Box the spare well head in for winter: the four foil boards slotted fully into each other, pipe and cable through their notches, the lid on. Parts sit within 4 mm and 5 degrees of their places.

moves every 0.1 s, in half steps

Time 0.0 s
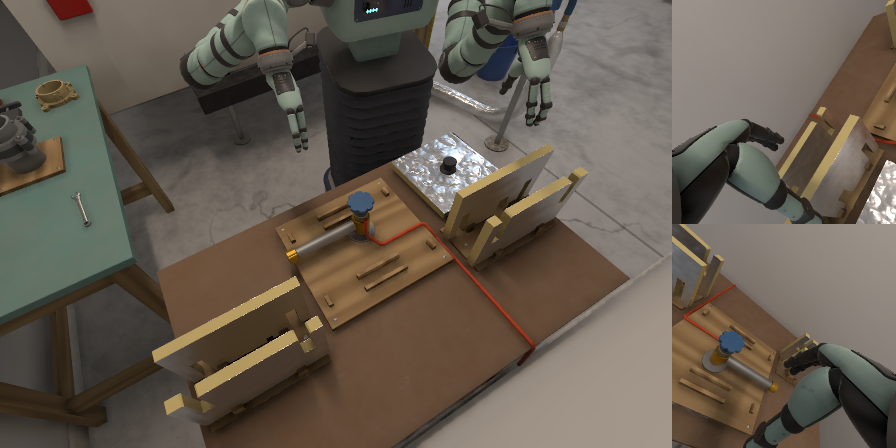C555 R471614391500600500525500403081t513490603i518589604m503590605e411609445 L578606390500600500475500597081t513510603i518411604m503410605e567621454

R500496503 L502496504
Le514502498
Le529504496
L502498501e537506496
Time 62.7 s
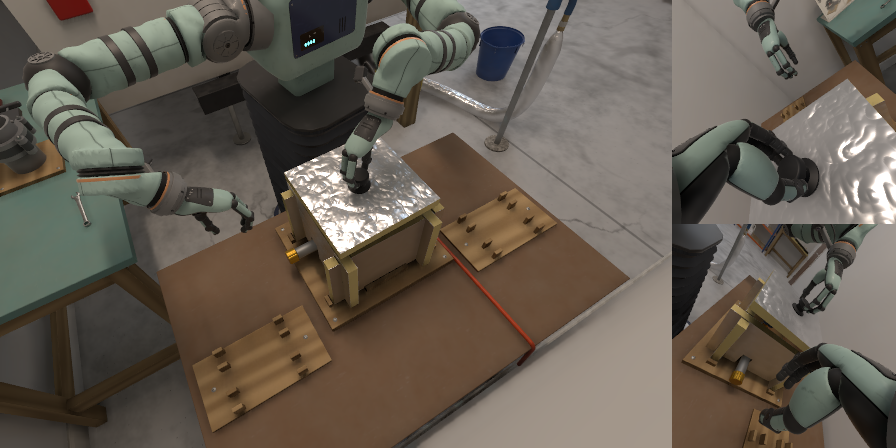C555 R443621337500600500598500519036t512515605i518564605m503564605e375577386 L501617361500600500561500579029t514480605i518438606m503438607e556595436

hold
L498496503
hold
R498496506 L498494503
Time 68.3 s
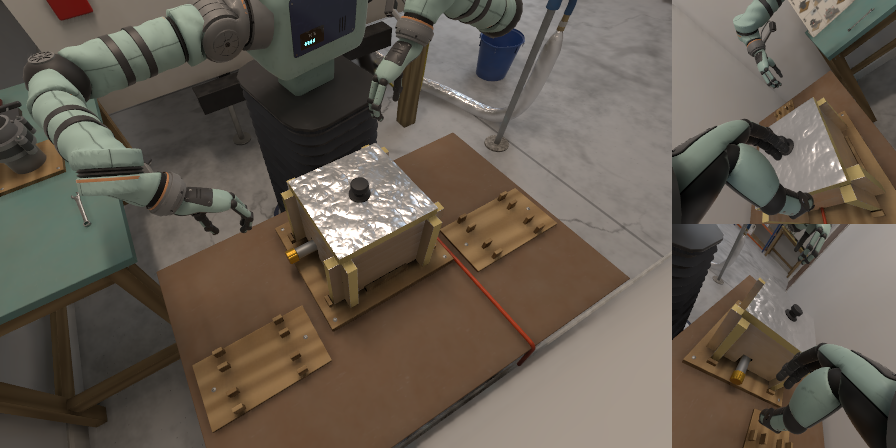C555 R443621337500600500598500519036t512515605i518564605m503564605e374577386 L516604393500600500563500577053t513493604i518429605m503428605e581592452

done
